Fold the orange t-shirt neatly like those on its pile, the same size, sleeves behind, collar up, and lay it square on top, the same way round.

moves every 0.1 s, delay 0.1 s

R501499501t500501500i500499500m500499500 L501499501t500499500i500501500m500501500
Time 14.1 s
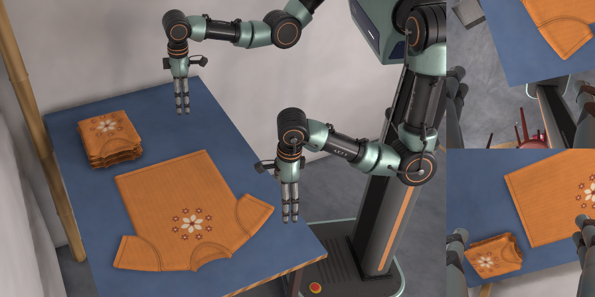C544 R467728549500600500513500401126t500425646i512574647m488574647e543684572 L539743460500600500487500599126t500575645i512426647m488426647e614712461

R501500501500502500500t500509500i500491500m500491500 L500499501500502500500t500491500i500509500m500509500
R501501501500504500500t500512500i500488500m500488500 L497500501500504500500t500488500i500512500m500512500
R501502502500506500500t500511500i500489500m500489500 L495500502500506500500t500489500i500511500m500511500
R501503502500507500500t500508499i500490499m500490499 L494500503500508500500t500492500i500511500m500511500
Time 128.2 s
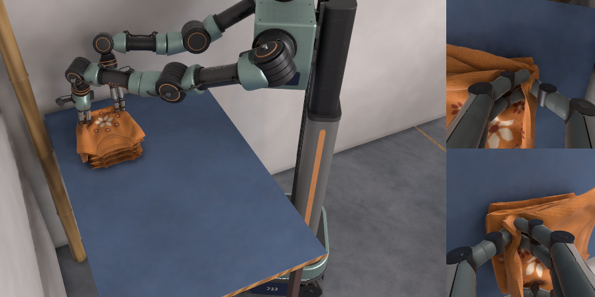C544 R406778596516593466540462416000t500483644i512500646m488500645e475724630 L376779581482597517460477589000t500517643i512503645m488501642e464718551

hold
hold
hold
R501499500
Rt500525487i500479487m500482489
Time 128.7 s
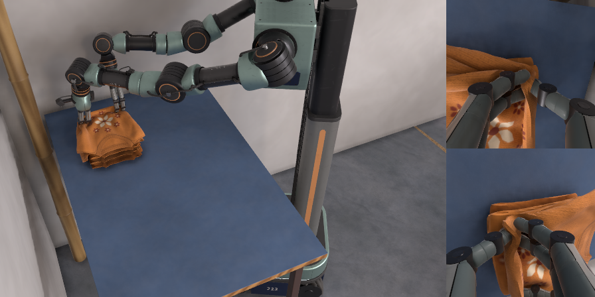C544 R406778596515593466540463416000t500483644i512500646m488500645e476724629 L376779581482597517460477589000t500517643i512503645m488501642e464718551

R501499501t500518493i500490493m500492495
R501499502t500505499i500509499m500509500
R500498503t500498501i500518500m500518501
Rt500496501i500518500m500518501
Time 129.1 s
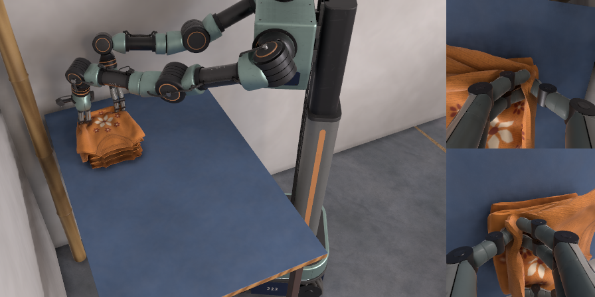C544 R405778597515593466540463416011t500483644i512511646m488512646e475724630 L376779581482597517460477589000t500517643i512503645m488501642e464718551

R501498502t500494502i500516500m500515501
R501498502t500497501i500507501m500506501
R501498502i500501501m500501501
R500498502t500502499i500499500m500499500
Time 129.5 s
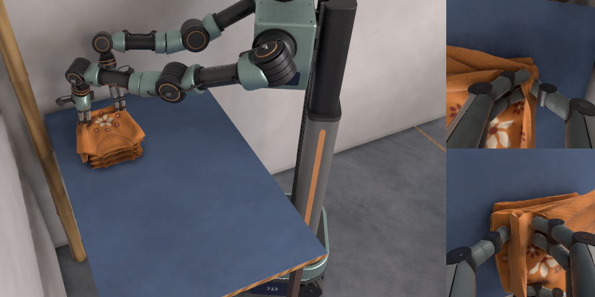C544 R405778597515593466540463416025t500479646i512521647m488521647e475723630 L376779581482597517460477589000t500517643i512503645m488501642e464718551

R498498500499500501500t500507498i500495499m500495499
R496498498499500502500t500511496i500492497m500492497
R495499497499500503500t500508497i500494498m500494498
R494499496498500504500t500503499i500497499m500497499
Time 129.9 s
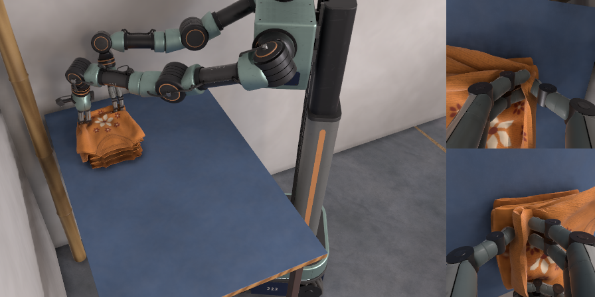C544 R403777597513593465541463417009t500488642i512515645m488515645e474722631 L376779581482597517460477589000t500517643i512503645m488501642e464718551

R494499496498500504500t500499502i500501501m500500501
R494499497498500504500t500497502i500502501m500502501
R494499497
R495499498499500502500i500501501
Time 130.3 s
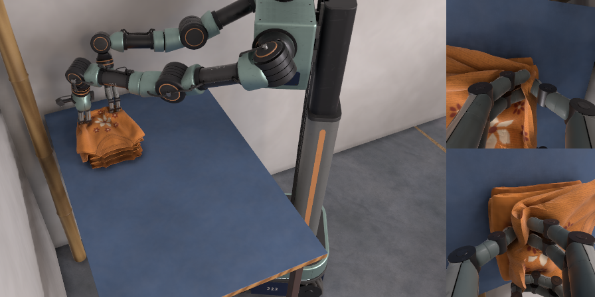C544 R399778595509592463543463418013t500486644i512516645m488516646e473720631 L376779581482597517460477589000t500517643i512503645m488501642e464718551

R498500499t500499501m500501501
R502503500t500499501
hold
hold
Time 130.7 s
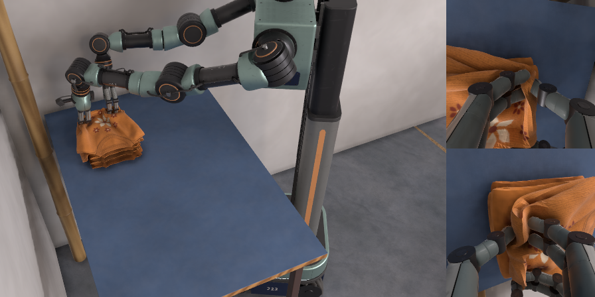C544 R399778595508592462543463418015t500485645i512516646m488517646e473719631 L376779581482597517460477589000t500517643i512503645m488501642e464718551

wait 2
Rt500501500i500499500m500499500
Rt500509497i500493498m500492498
Rt500519491i500485494m500484494
Rt500527484i500478490m500478490
Rt500524486i500480491m500480491
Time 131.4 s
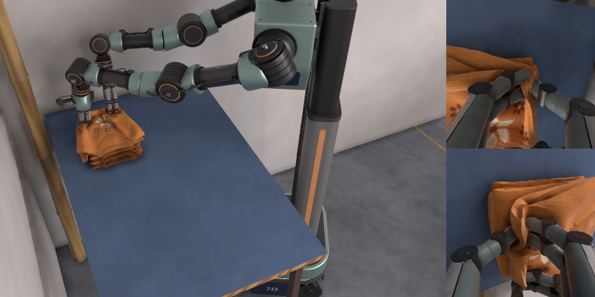C544 R399778595508592462543463418003t500492643i512511645m488511645e473719631 L376779581482597517460477589000t500517643i512503645m488501642e464718551

Rm500481491
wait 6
R503498501
R505497502
R507496503
